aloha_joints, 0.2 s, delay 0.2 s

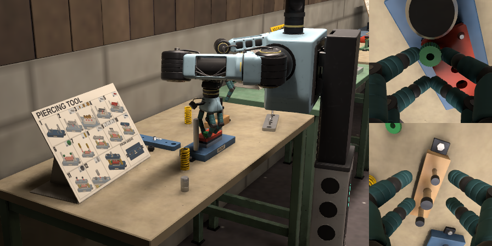R joints 81 82 -88 107 -93 83 18, 423 -400 119, 0 1 -100, -99 -13 0, 38, tips 19 -27 131, 19 27 131, -19 27 131, -19 -27 131. L joints 90 13 -105 109 -95 76 62, 341 -26 86, 0 0 -100, 82 -57 0, 19, tips 19 17 130, 19 -18 131, -19 -6 127, -19 6 127. Torso joints 739. Base. Camera -237 1608 665, 37 -88 -30, -92 -38 -1
[1.578, 0.227, -1.825, 1.906, -1.655, 1.333, 1.085, 0.17, 0.019, 0.017, 0.130, 0.019, -0.018, 0.131, -0.019, -0.006, 0.127, -0.019, 0.006, 0.127, 1.412, 1.429, -1.540, 1.873, -1.628, 1.453, 0.315, 0.34, 0.019, -0.027, 0.131, 0.019, 0.027, 0.131, -0.019, 0.027, 0.131, -0.019, -0.027, 0.131, 0.739, 0.000, 0.000, 0.000]

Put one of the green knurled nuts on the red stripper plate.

[1.601, 0.270, -1.854, 1.966, -1.652, 1.307, 0.187, 0.04, 0.019, 0.015, 0.130, 0.019, -0.013, 0.129, -0.019, -0.007, 0.127, -0.019, 0.006, 0.128, 1.410, 1.427, -1.542, 1.871, -1.630, 1.450, 0.315, 0.35, 0.019, -0.027, 0.131, 0.019, 0.027, 0.131, -0.019, 0.027, 0.131, -0.019, -0.027, 0.131, 0.740, 0.000, 0.000, 0.000]
